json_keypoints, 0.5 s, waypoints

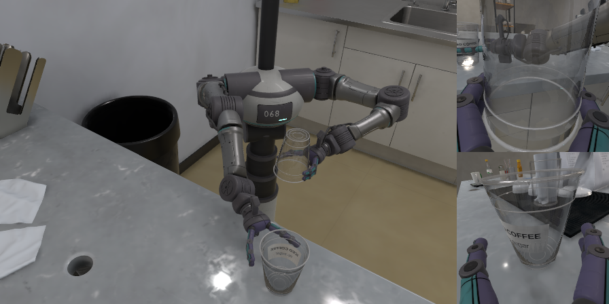R 625 -142 57, 96 24 -10, 24 -97 0, 83, tips 0 -50 96, 8 50 97, -8 49 97. L 397 -33 74, 45 -89 -4, -90 -45 0, 76, tips 0 44 96, 8 -42 97, -8 -44 97. Camera 1073 -309 653, -79 14 -60, 17 99 0
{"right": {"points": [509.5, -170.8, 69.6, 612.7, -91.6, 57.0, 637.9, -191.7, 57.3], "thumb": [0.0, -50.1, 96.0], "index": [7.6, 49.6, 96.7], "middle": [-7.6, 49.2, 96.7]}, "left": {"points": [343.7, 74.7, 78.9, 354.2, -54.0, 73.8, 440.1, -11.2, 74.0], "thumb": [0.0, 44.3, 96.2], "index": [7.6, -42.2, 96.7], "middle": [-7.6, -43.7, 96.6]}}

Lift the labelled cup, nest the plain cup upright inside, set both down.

{"right": {"points": [532.5, -155.1, 65.9, 643.5, -87.6, 56.2, 658.2, -188.0, 56.2], "thumb": [0.0, -47.1, 96.3], "index": [7.6, 46.8, 97.1], "middle": [-7.6, 47.5, 96.1]}, "left": {"points": [343.7, 74.4, 78.8, 360.7, -51.1, 73.7, 433.5, -14.9, 73.9], "thumb": [0.0, 40.2, 97.2], "index": [7.6, -39.1, 98.0], "middle": [-7.6, -39.7, 97.5]}}
